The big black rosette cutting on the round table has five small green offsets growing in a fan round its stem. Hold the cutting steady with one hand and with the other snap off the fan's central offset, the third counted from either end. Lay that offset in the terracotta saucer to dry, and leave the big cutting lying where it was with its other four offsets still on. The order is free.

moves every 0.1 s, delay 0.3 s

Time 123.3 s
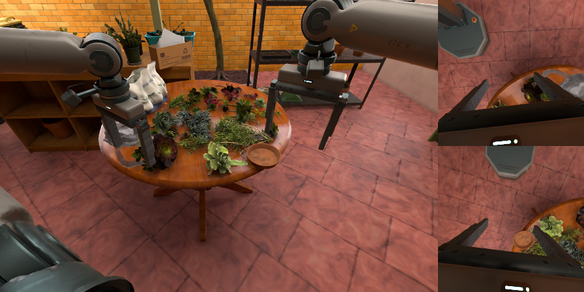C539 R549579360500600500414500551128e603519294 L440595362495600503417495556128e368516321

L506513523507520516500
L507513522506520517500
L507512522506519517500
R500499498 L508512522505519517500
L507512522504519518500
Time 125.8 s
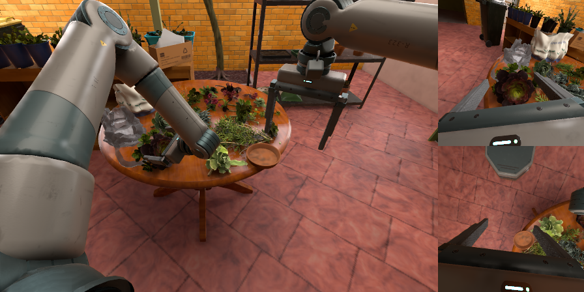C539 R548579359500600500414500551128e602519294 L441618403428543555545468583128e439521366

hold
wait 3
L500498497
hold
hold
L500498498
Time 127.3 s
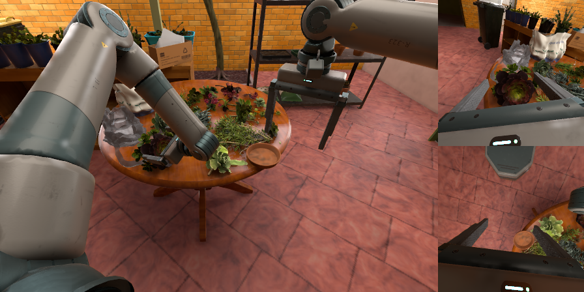C539 R548579359500600500414500551128e602518294 L441618404428541556547469582128e439521366

L479512516
L480510515
L483508513
L487506509
L491504506
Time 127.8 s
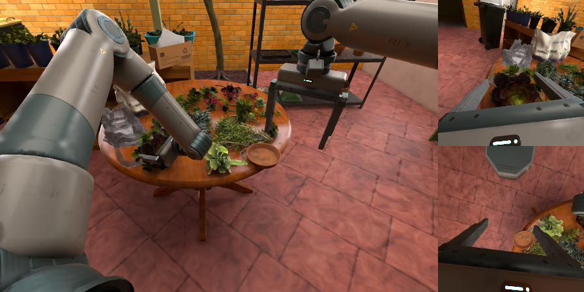C539 R548579359500600500414500551128e602518294 L434622409427541556546469583128e436524367

hold
hold
hold
L500498499501500500497
hold
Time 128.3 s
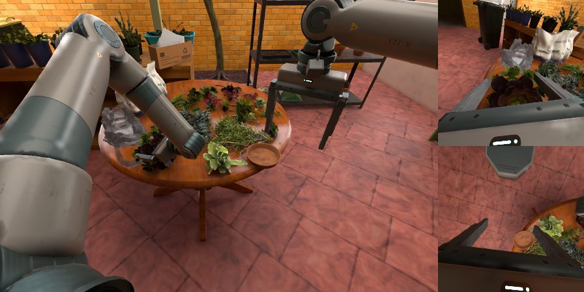C539 R548579359500600500414500551128e602518294 L430625413428541556547469583128e433526367

hold
L500499498500500500497
hold
L500499499500500500497
hold
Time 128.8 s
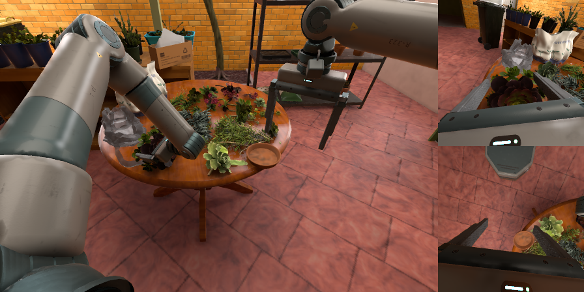C539 R548579359500600500414500551128e602518294 L429625413428540556546469583122e433526367

L500498499500500500497
hold
L500498498500500500497
hold
L500499498500500500497
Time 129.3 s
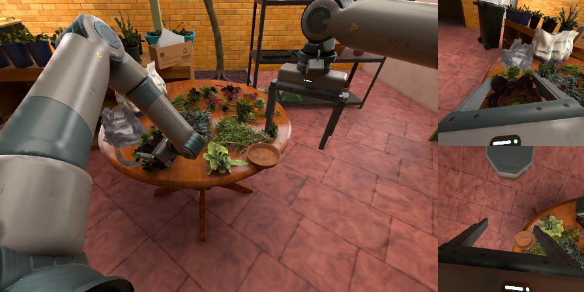C539 R548579359500600500414500551128e602518294 L429625413428540556547469583116e433526367

hold
hold
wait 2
R500500499500501502492 L501494499500500500492
R500501499500503504500 L501489499
R500503499499505507492 L501481499
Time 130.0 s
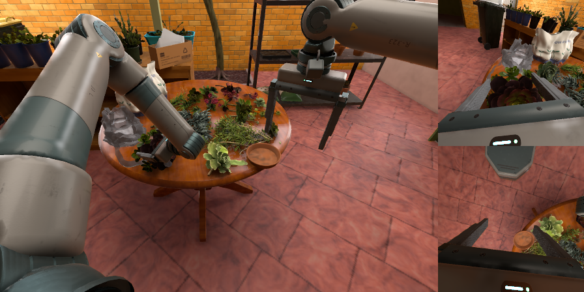C539 R548579359500600500414500551128e602518294 L429625413428541556546469583113e433526367

R500505498499507510500 L501474499
R500506498498509513492 L502468500501502501500
R499507499498510515500 L504464502501504501500e489479491
R499508499497511516492 L509462505501508501500
R499508500497512517500 L513461508501511501500
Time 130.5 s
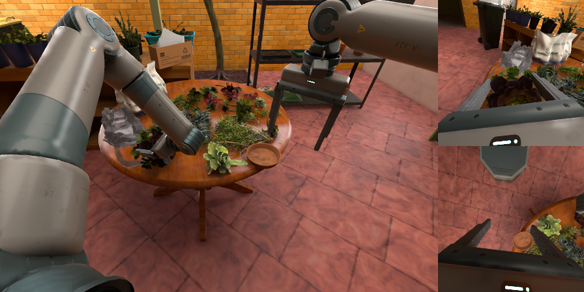C539 R548580359493600499417494555104e605520293 L430620413428541556547469583113e432523365

R499508500496512517492 L520461512502516502500e489478489
R500508500496512517500 L525463514503520503500e482485490
R499507499495511517492 L529465515503523503500e481488490
R500507500495511517500 L532468515503525503500e484489490
R499507499494511518492 L534471513503525503500
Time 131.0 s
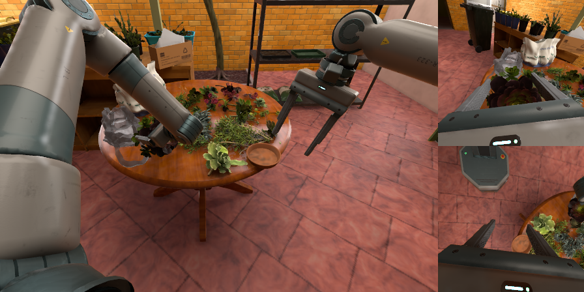C539 R548584360471596497429480567089e613529291 L434606416435539566558469575113e427513361

R500506500493511518500 L537474511504525503500
R501507499493511517492 L538476509504525502500e485494491
R501507500492510517500 L540479507504525502500e478502493
R500506500492510517492 L540482504504526502500
R500505500492509517500 L540483502504526502500
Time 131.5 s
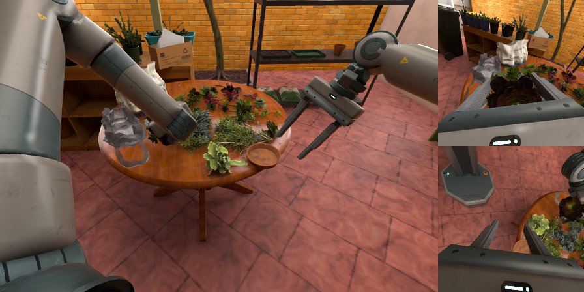C539 R547587360449586496445472579064e620540288 L446596422459534584580469552113e421508357

R500506499491509517492 L542485499504526501500
R502505499491509517500 L543487496504525501500
R501506499490509517492 L544488493504525501500
R501505500490508517500 L544491490504525500500
R501505500490508517492 L543492487504526500500
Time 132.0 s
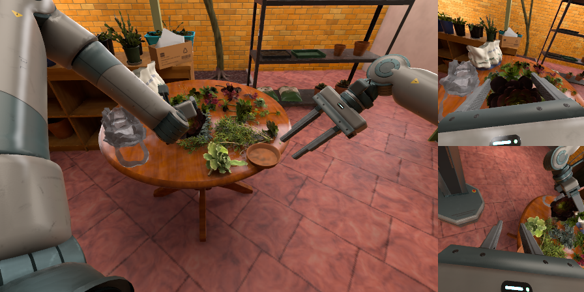C539 R548590361431572495463471588049e624551285 L462589424489529595593469520113e413507353

R502505500489507517500 L543492484504526500500
R502504500489507517492 L543493482504526500500
R502505499489506517500 L543494479504525499500
R502505499488505517492 L542494476504525499500
R502504499488505517500 L541495473504525499500
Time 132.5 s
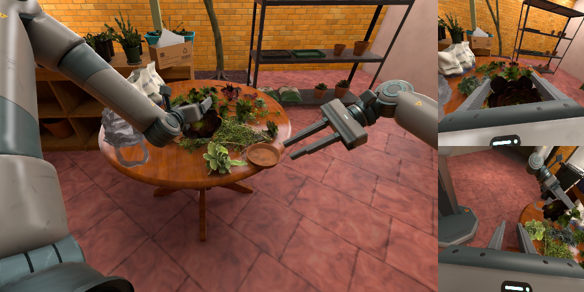C539 R548592361416554494479477595024e626562283 L479586420521524595594470486113e408507351

R502504500488504517500 L539495471504526499500
R502504500488504517500 L538496469504526498500e483514497
R502504500488504517500 L536496466504526498500
R502505500487503517500 L535497464504526498500
R502505500487502517497 L533497461504526498500
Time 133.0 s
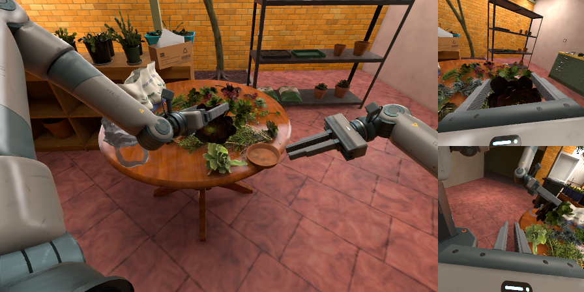C539 R549594362406533493489490599017e625574282 L495585411552519583584470455113e401511350

R502505500487502517500 L532497460503526497500
R501504499487501517500 L529497458503525497500
R501503499487501517500e483522504 L527497456503525497500e484523497
R500502499487500517500 L524497454503525497500e487519498
R499501500487500517500 L522497453502526497500e488519498
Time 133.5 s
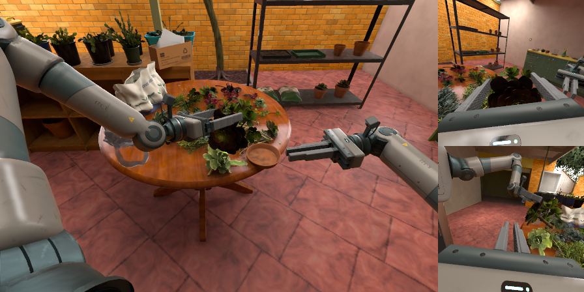C539 R549596362401510493493505600014e621585282 L508584398578513561562471428113e394517348

R497501499487499517500 L519497452502526496500e489521499
R496499499488499516500 L516498452502525496500
R495499498489498515500 L513498454502523497500
R495498499490498513500 L511498457501521497500
R496498499492498511500 L509498463501518498500
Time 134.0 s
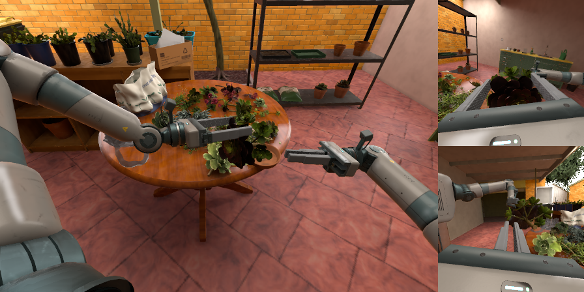C539 R549597363401486493490521597014e615593283 L517584380594508532533471410113e388525347

R497498499494499509500 L506499470500515498500
L504499480
R499498498498500503500 L502499489
hold
hold
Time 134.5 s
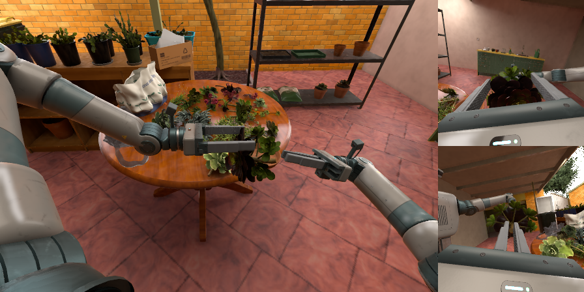C539 R548597363405470494484531594014e609600284 L521583366600504508509472404113e388528347

R500499498
hold
hold
hold
R500498497
R500498496
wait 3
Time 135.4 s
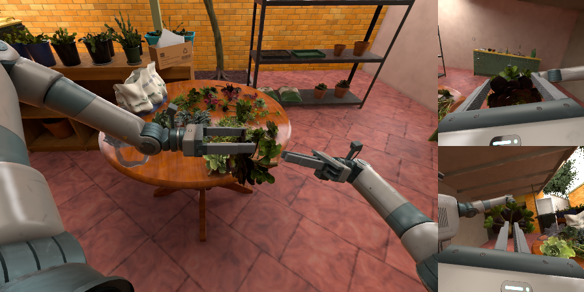C539 R547597363405468494484531594014e608601283 L521584365600504505506472404113e389528348

hold
R496497498
R491495498
R484493498
R478491498
R474490498
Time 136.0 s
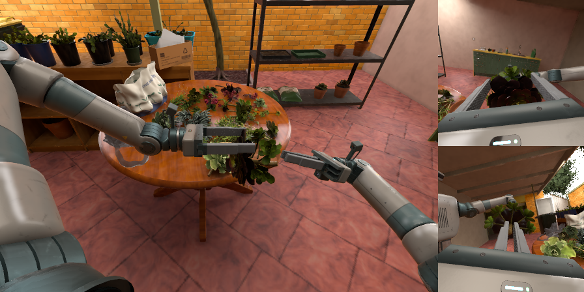C539 R547597363405468494484531594014e609601283 L521584365600504505506472404113e389528348

R471488498501499500500
R470488498
R470487498
R471488498
R472489497
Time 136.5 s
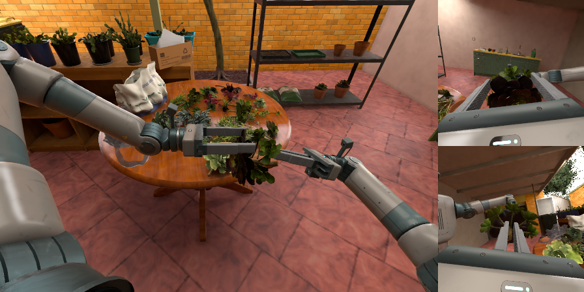C539 R538594362405468493483531594014e609602282 L521584365600504505506472404113e389528348

R475490497
R479492497e496500503
R485494497e497499503
R490495498e497499503
R495497498e498499502
